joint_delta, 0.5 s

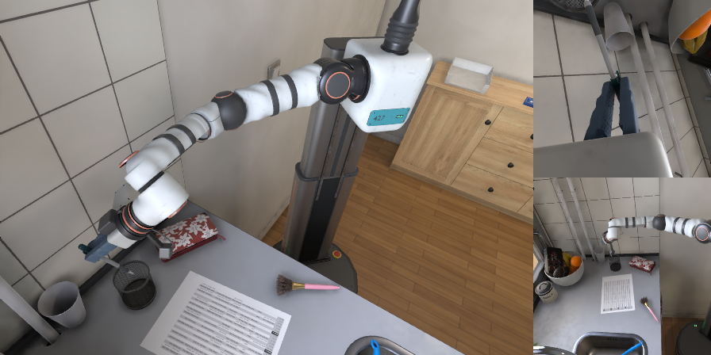R joints 14 79 53 -148 67 -119, 330 -728 1140, -1 -74 -67, 100 -2 1, 14. Torso joints 930. Camera 735 -518 1700, -69 22 -69, 23 97 7

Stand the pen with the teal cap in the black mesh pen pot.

R339566516590430578486
